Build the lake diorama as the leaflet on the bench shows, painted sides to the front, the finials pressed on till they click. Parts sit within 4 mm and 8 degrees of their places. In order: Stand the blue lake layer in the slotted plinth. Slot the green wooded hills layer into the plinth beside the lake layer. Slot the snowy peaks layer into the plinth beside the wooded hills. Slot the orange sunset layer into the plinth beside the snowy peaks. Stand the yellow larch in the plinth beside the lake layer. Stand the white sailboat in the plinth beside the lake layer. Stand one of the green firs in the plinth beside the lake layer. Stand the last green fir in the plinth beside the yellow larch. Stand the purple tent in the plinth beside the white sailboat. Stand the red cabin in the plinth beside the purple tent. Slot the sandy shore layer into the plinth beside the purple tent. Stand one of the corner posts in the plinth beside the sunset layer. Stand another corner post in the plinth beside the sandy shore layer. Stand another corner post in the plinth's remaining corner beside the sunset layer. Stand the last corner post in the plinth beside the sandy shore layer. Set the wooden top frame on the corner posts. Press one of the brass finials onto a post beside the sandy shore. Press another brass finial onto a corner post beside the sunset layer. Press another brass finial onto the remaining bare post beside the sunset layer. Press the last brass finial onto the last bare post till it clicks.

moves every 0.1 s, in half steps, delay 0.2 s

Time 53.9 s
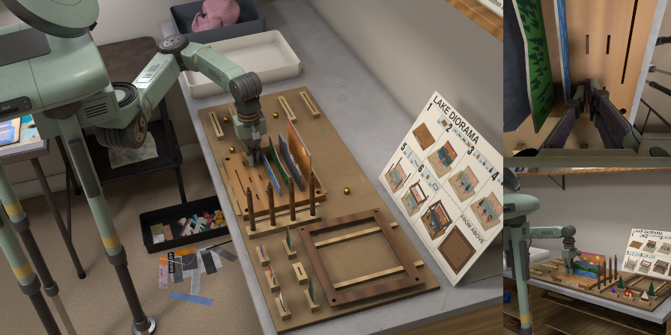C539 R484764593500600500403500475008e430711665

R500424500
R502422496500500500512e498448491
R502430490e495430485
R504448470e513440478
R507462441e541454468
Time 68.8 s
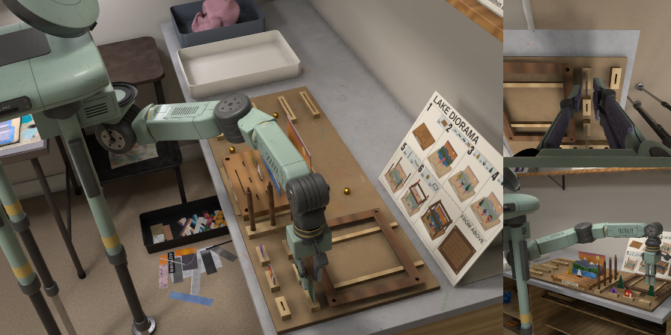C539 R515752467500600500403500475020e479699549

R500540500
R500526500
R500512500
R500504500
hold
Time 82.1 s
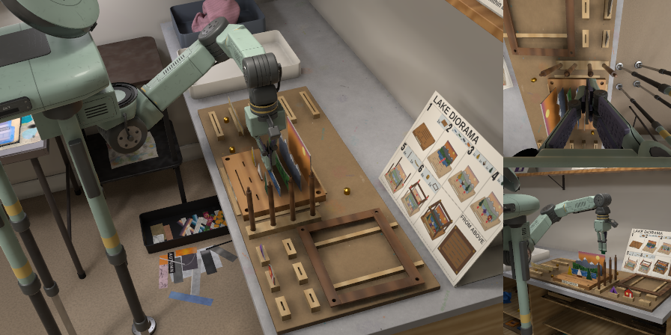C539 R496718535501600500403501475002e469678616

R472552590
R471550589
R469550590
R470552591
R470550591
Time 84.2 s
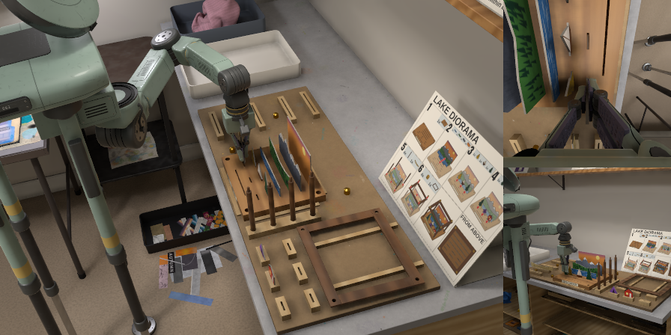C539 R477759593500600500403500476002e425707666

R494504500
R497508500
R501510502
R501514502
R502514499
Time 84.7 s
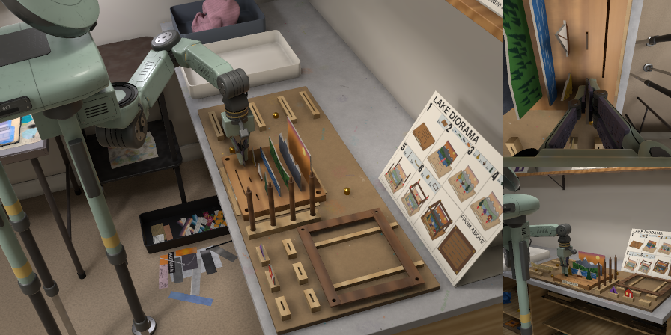C539 R476761593500600500403500476002e424708666

R500508500
hold
hold
hold
R500500500500500500510
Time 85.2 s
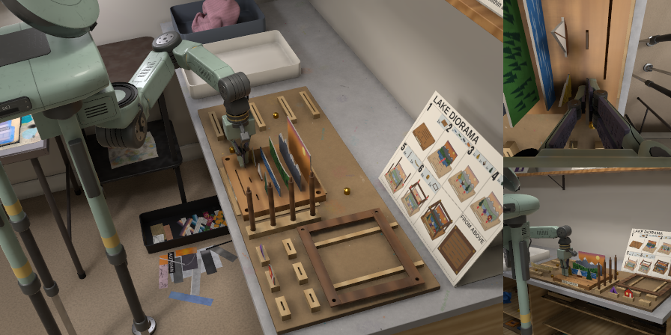C539 R476763593500600500403500476002e425709667

R500500500500500500503
R500488500
R500466500
R500442500
R502424499
R502416499
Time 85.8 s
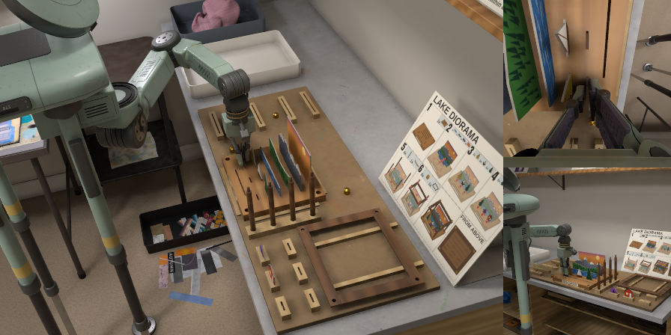C539 R476760593500600500403500476008e424707666

R500418500e491442489
R502434487500500500512e493430482
R504454465e516442476
R509472437
R513476415
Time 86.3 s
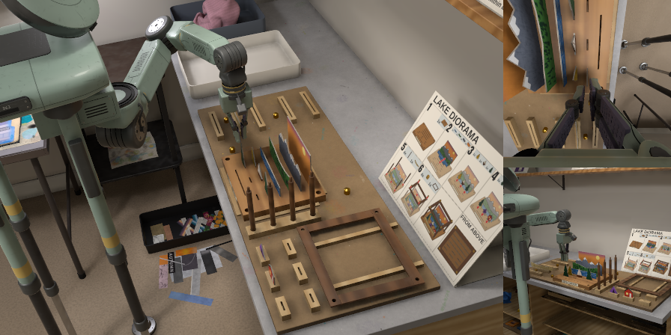C539 R476739592500600500403500476008e423693663

R513476399
R512476395e594482438
R512476397e593492433
R515476398e589496426
R513476396e584498420
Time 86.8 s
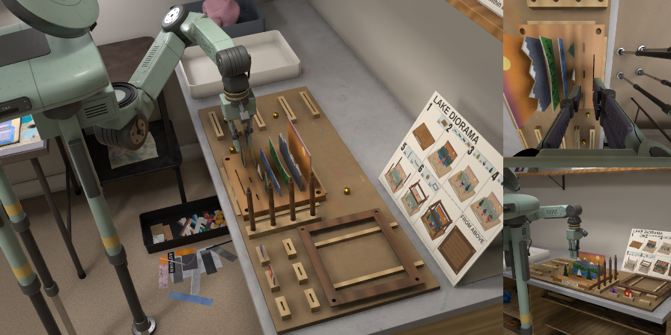C539 R479731569500600501403500476020e443683650

R512476395e572488415
R513478396e565492410
R514482393e565504404
R513494396e554502406
R513508396
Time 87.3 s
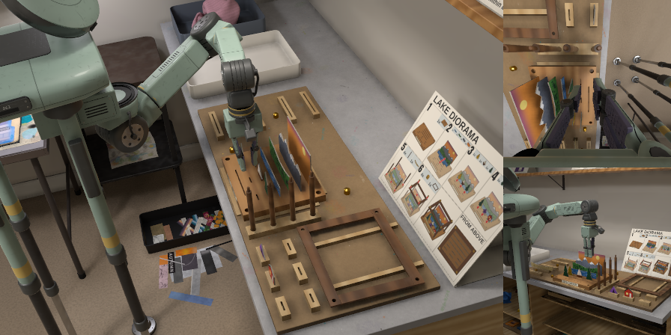C539 R483725540500600501403500476020e465680626

R513532407
R510562423
R509582440
R508590448
R506586461
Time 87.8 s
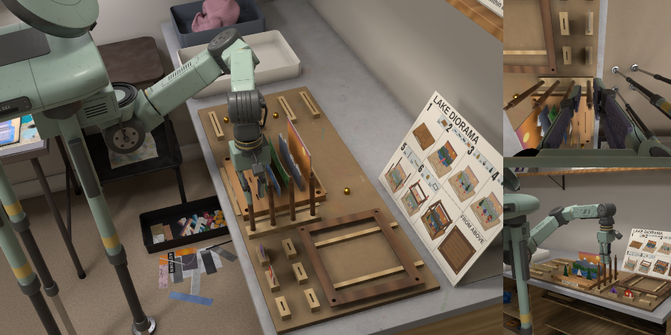C539 R486731513500600501403500476020e477682602

R505574475
R502558487
R500540497
R500524500
R500510500
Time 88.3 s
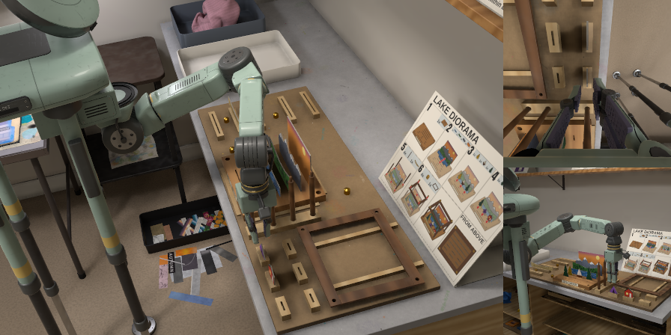C539 R488752504500600501403500476020e482690593

hold
hold
R500514500
R500530500498498501500
R500538500
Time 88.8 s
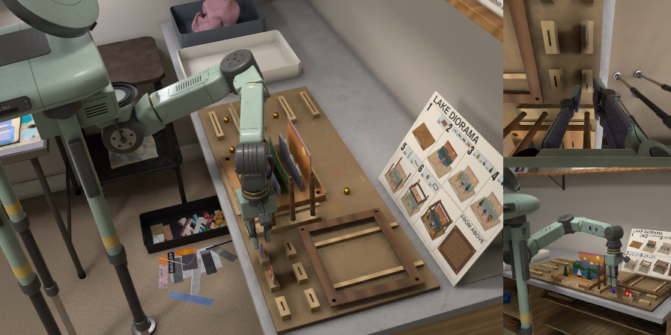C539 R488755503500600500403500476020e482692593

R500538500
R500530500
R500520500
hold
R500502500
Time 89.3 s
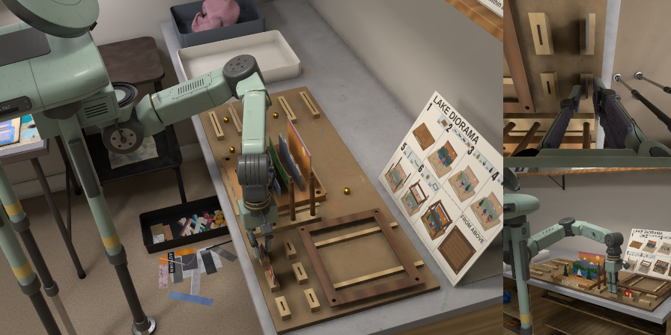C539 R488764503499600500403499475020e484696594

R500500500500500500480
hold
hold
hold
hold
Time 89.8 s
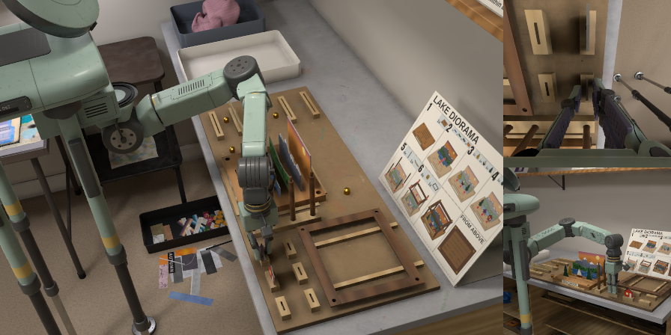C539 R488765503499600500403499475016e484697594

hold
hold
hold
R500498500
R500494500
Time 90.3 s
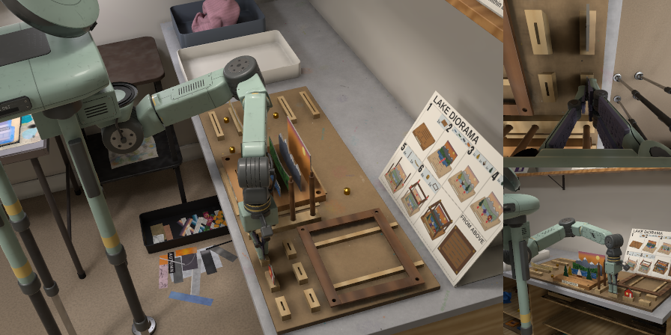C539 R488765503499600500403499475002e484697594

R500488500
R500482500
R500478500
R500484500
hold
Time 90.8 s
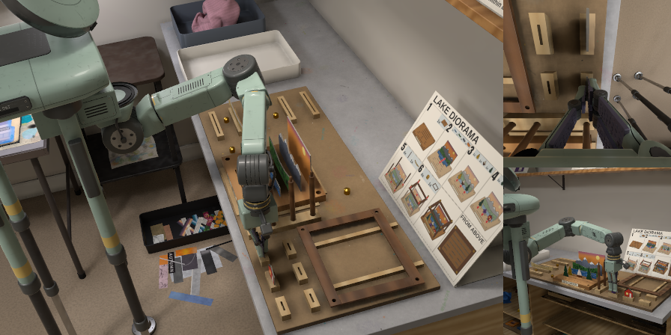C539 R488763503500600500403499475002e483695594

hold
hold
R500480500
R500456503
R499432517
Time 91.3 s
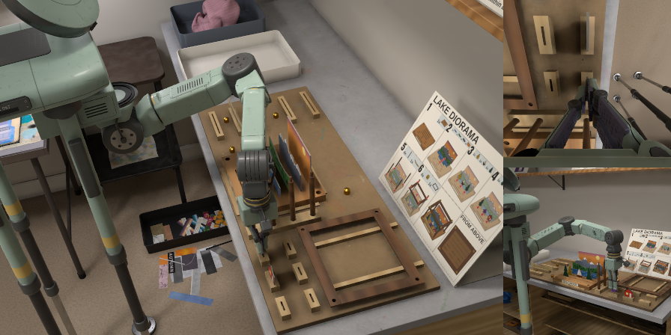C539 R488760503499600500403499475002e483694594

R498416528
R496408535
R496404538
R497408539
R497412542
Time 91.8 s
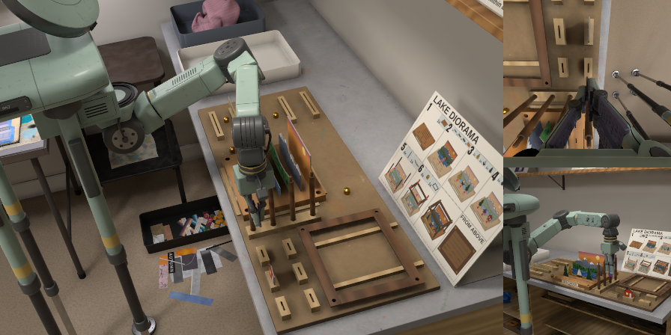C539 R487739510500600499403500475002e479686599

R496432554
R494454566
R493486580e476510571
R492514589
R493538590
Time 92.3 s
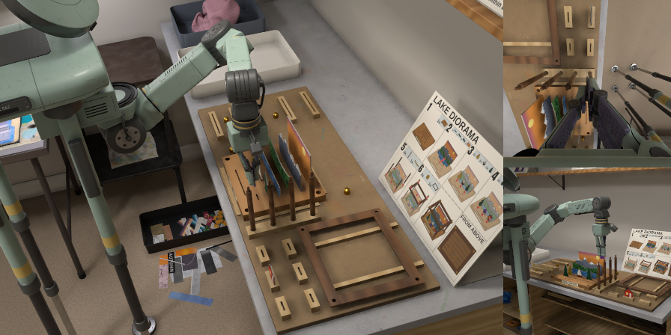C539 R486720525500600499403500475002e472678610

R493552587
R492558583
R492560583
R492558583
R492558583
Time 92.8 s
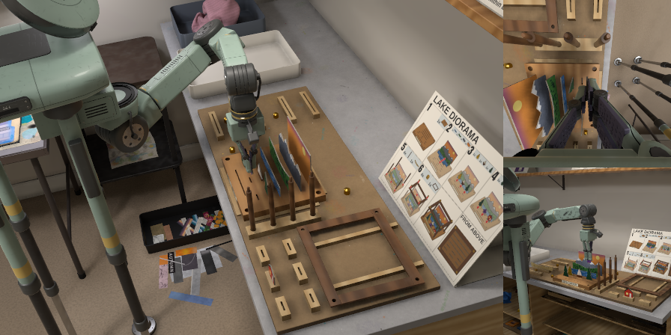C539 R484733549500600499403500475002e463687633

R493558580502502499500
R492556573
R494552555
R497550537
R499540517
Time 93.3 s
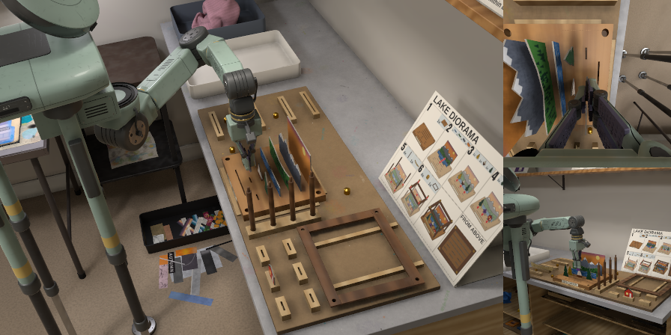C539 R481749571500600499403500476002e449700653

R500526506
R500514500
hold
hold
hold
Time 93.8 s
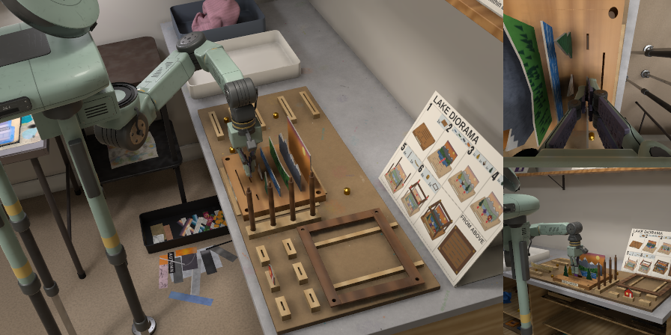C539 R481757574500600500403500476002e445706656

R500510500
R500522500
R500520500
R500512500
R497506500
R494504500
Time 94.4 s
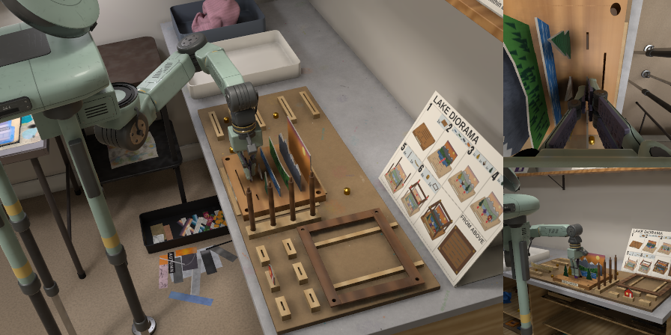C539 R481760574500600500403500476002e445707657

R497506500
R500510500e503512500
R500514500
R500516500
R500510500
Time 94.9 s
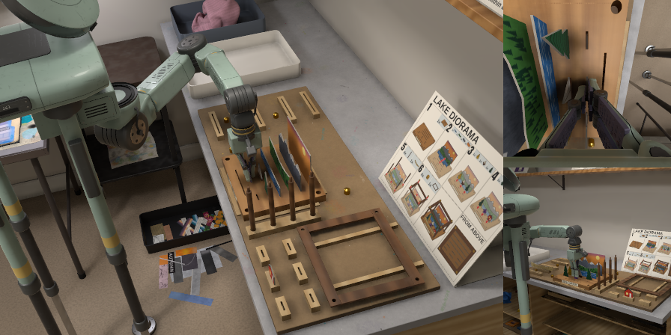C539 R481762574501600500403501475002e445709657

hold
hold
R500500500500500500510
R500500500500500500503
R500496500
